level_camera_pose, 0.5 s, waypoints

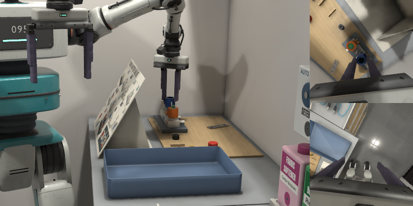R -229 233 1223, 0 100 0, -87 0 -49, 128. L 69 441 1905, 0 100 1, -93 0 37, 39. Base. Camera 566, 0 24 97, 100 -2 0
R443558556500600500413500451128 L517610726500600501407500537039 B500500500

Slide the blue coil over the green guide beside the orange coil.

L517617726500600501407500537029
